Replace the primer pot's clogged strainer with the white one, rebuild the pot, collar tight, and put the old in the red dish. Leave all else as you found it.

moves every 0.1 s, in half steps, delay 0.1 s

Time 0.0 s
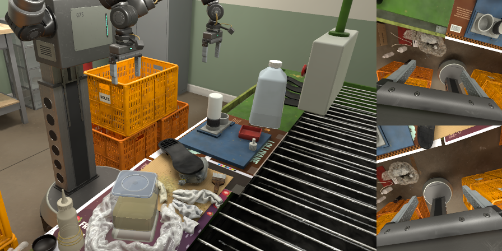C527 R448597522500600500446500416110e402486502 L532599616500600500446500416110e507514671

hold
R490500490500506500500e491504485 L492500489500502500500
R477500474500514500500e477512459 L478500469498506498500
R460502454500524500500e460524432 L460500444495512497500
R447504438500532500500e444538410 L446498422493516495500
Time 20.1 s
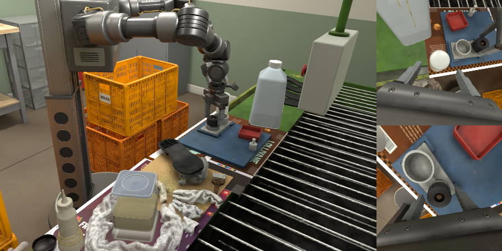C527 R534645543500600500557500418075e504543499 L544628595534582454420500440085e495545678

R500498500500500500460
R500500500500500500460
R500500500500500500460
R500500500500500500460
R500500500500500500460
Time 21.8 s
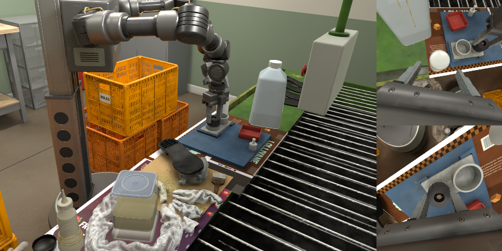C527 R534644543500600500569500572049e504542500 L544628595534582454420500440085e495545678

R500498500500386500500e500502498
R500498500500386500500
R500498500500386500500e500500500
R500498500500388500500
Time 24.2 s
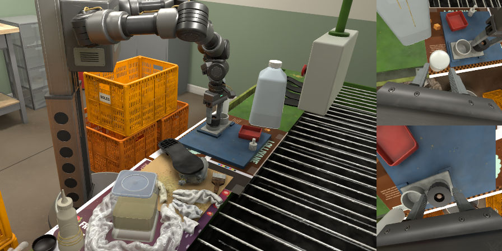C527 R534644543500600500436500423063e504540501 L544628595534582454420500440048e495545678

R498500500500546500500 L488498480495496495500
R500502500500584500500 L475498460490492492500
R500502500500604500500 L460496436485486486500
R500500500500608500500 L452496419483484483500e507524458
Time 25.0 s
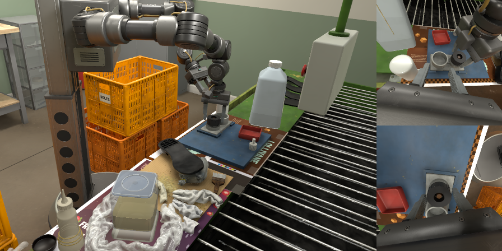C527 R534644543500600500406500533063e504546498 L530627569558564449433503426048e498553665

R500500500500610500500 L449522417480482479500e490564408
R498500500500610500500 L459540436482482481500e483560412
R500500500500608500500e499512496 L475546462485486484500e484540432
R498502500500608500500e500498502 L489542484488490488500e489526457
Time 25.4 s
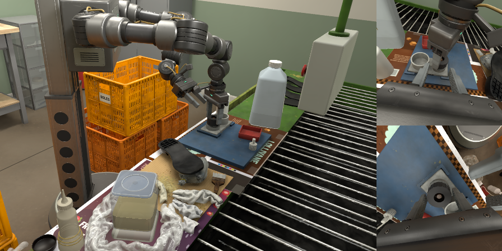C527 R534644543500600500458500591063e504550496 L520633553573547450443501418048e496566646

R500500502498608500500 L500524498
R501500504498608500500e502500500
R500500502500610500500e500498502
R500500500500610498500
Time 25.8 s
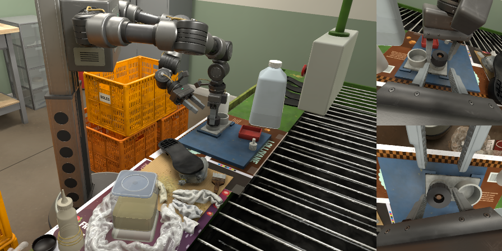C527 R534645543500600500535500594063e504551496 L520637552576542451446500416048e495569640

R498500500500610500500e499502496
R500500500500610500500e500496502
R500500500500608500500
R498500500500608500500e500496498
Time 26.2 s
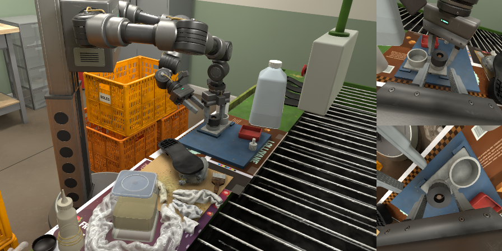C527 R534645543500600500592500539063e504551496 L520637552576542451446500416048e495569640

R500500500500610500500
R500500500500610500500e500502500
R500502500500608500500e501498504
R500500500500602500500
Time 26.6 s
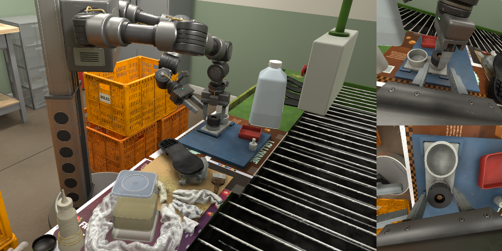C527 R534645543500600500592500461063e504551496 L520637552576542451446500416048e495569640

R500498500500566500500
hold
R500500500
hold
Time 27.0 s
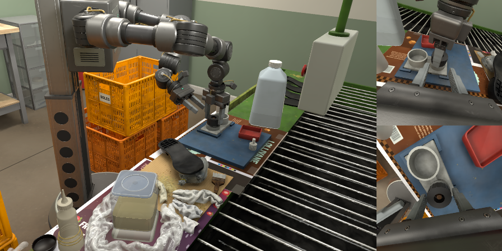C527 R534645543500600500570500429063e504552496 L520637552576542451446500416048e495569640

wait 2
R500500500500500500460
R500500500500500500460
R500500500500500500460
hold
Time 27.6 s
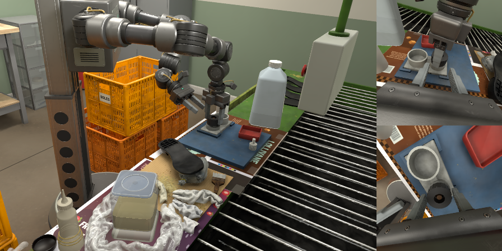C527 R534645543500600500571500429055e504552496 L520637552576542451446500416048e495569640

R498498500500500500490
R498498500500500500490
R498498500500476500490
R498498500500434500500e501486504
R498498500500402500500
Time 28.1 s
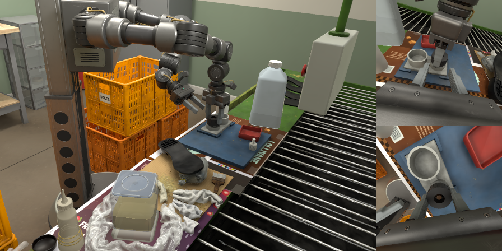C527 R534645543500600500575500434053e504552496 L520637552576542451446500416048e495569640

R498498500500392500500e501476508
R498498500500392500500
R500498500500392500500
R500498500500390500500
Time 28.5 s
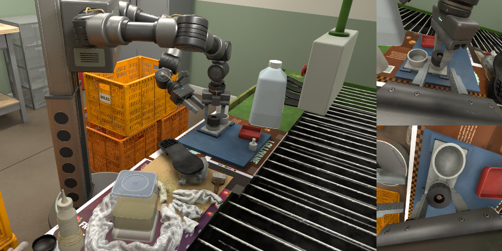C527 R534645543500600500600500502053e504547497 L520637552576542451446500416048e495570641

R500498500500390500500e502474512
R500498500498390500500
R500498500498392500500
R500498500500392500500e501492506
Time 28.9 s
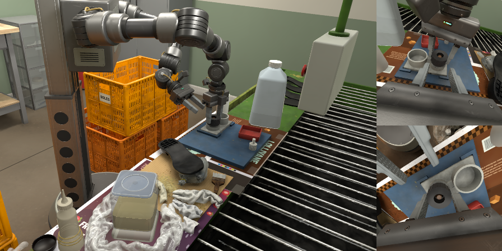C527 R534645543500600500567500574053e504543500 L520637552576542451446500416048e495569640

R500498500500392500500
R500498500500392500500e500498502
R500498500500390500500e500504498
R500498500500390500500
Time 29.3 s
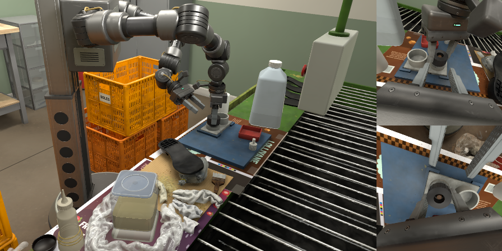C527 R534645543500600500494500600053e504541500 L520637552576542451446500416048e495569640

R500498500500390500500e500502500
R500498500500390500500
R500498502500392500500e500496502
R500498502500390500500e500498500
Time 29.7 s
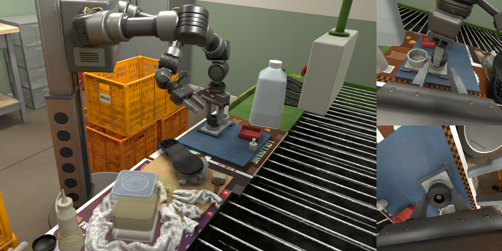C527 R534645543500600500424500566053e504542500 L520637552576542451446500416048e495569640

R500498502500390500500
R500498502500390500500e500502498
R500498502500390500500
R498498502500392500500
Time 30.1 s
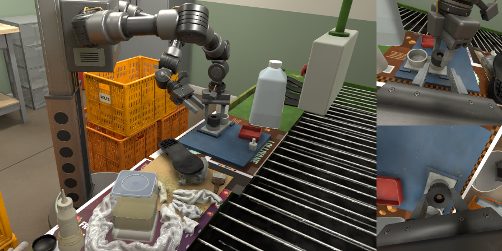C527 R534644543500600500400500491053e505541501 L520637552576542451446500416048e495569640

R498498502500390500500
R498498502500414500500
R498498502500456500500
hold
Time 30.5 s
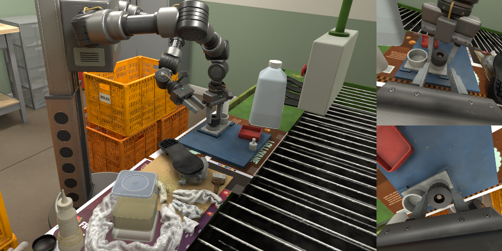C527 R534644543500600500432500427053e505538502 L520637552576542451446500416048e495569640

hold
R498498502500500502510
hold
hold
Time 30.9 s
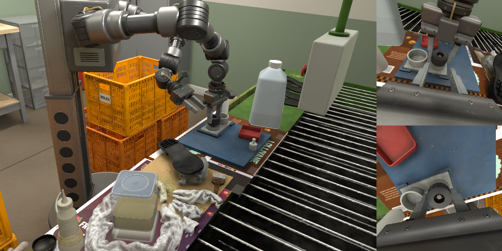C527 R534644543500600500437500423053e505538502 L520637552576542451446500416048e495569640

hold
R500500498500508500500
R500500498500546500500
R500502498500586500500
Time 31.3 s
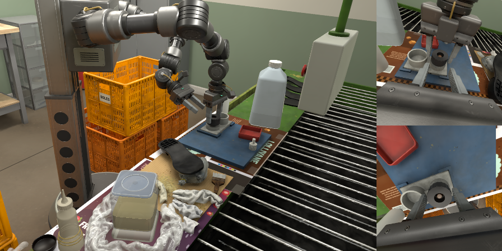C527 R534644543500600500435500424063e505538502 L520637552576542451446500416048e495569640

R500502500500606500500
R500500500500608500500
R500500500500610500500e498514490
R500500500500610498500
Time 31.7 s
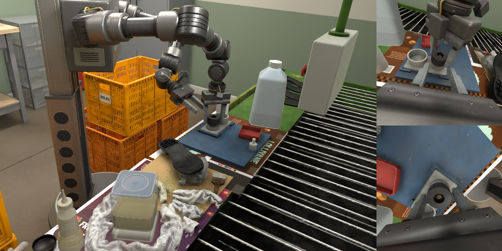C527 R534644543500600500401500483063e504543500 L520637552576542451446500416048e495569640

R500500502500608500500
R498500500500610500500
R500500500500610500500
R500500500500608500500
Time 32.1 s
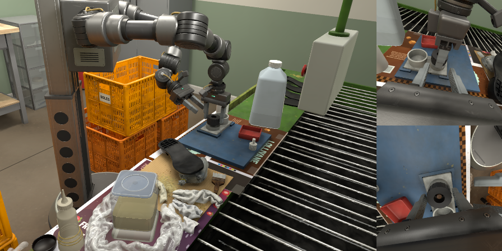C527 R534644543500600500420500559063e504547498 L520637552576542451446500416048e495569640

R500500500500608500500
R500500500498610500500e501514496
R498500500498610500500e500508500 Le500498500
R500500502500610500500e501498504
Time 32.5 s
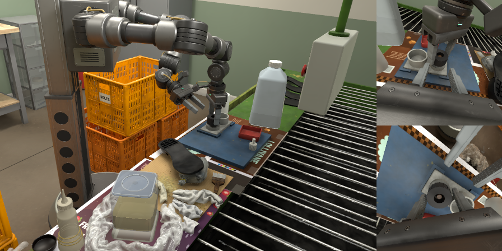C527 R534644543500600500486500599063e504551496 L520637552576542451446500416048e495569640

R500502500500610500500
R500498502500610500500e500498502
R498500500500610500500e500496502
R500500500500610500500
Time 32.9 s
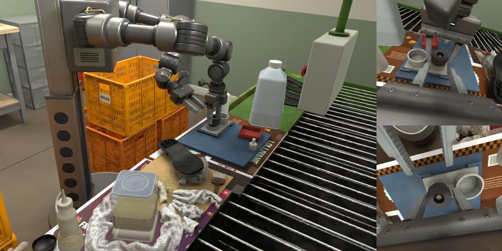C527 R534645543500600500562500579063e504551496 L520637552576542451446500416048e495569640

R500500500500610500500e500496500
R500500500500608500500
R500500500500608500500e499502496
R498502500500610500500e500498502
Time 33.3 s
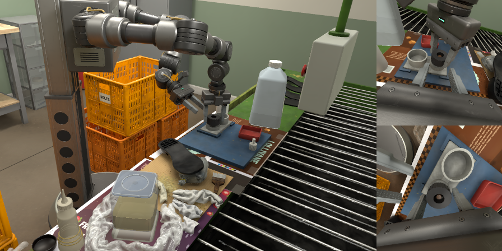C527 R534645543500600500599500511063e504551496 L520637552576542451446500416048e495569640

R500500500500610500500
R500498500500600500500e499504496
R500500500500564500500
R500500500500524500500
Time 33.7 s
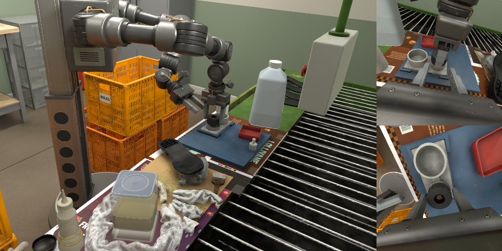C527 R534645543500600500578500437063e504552496 L520637552576542451446500416048e495569640

hold
R500500500500500500500
R500500500500500500460
R500500500500500500460
R498500500500500500460
hold
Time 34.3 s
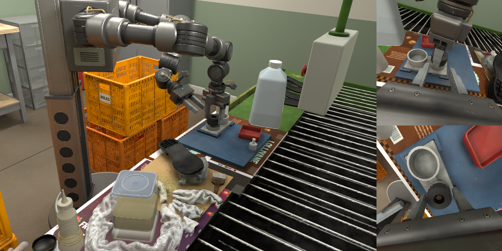C527 R534645543500600500571500429062e504552496 L520637552576542451446500416048e495569640

R500500500500500500490
R500500500500500500490
R500498500500492500490
R500498500500456500500
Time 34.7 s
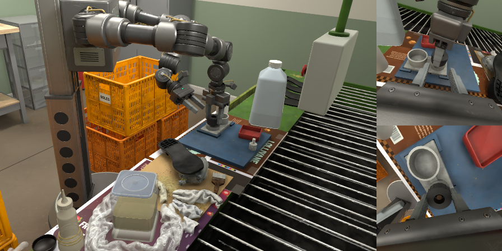C527 R534645543500600500571500429053e504552496 L520637552576542451446500416048e495569640

R500498500500416500500
R500498500500394500500
R500498500500390500500e501478508
R500498500500390500500
